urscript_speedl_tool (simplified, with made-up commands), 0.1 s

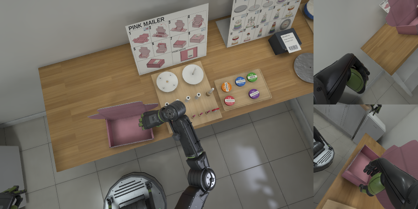R -28 926 108, 0 100 1, -97 0 -23, 40, tips 15 20 124, 21 75 125, 4 75 125, -13 75 122, -27 77 109. L -580 879 -185, 0 97 26, 0 26 -97, 0, tips 21 -44 81, 18 -47 124, 6 -44 74, -10 -40 66, -22 -39 60. Base. Camera 1050, 0 97 22, 100 0 0

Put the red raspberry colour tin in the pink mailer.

right: speedl(in_tool([0.052, -0.017, -0.038, 0.02, 0.00, 0.67]), a=5)
right: rq_move(127)
right: set_thumb([-0.001, -0.025, 0.000])
right: set_index([0.000, 0.026, 0.000])
right: set_middle([0.000, 0.018, 0.000])
right: set_ring([0.000, 0.034, 0.000])
right: set_little([0.000, 0.034, 0.000])
left: speedl(in_tool([0.004, 0.000, -0.002, 0.00, 0.00, 0.00]), a=5)
left: rq_move(255)
left: set_thumb([0.000, 0.000, 0.000])
left: set_index([0.000, 0.000, 0.000])
left: set_middle([0.000, 0.000, 0.000])
left: set_ring([0.000, 0.000, 0.000])
left: set_little([0.000, 0.000, 0.000])
set_base([0.000, 0.000, 0.00])
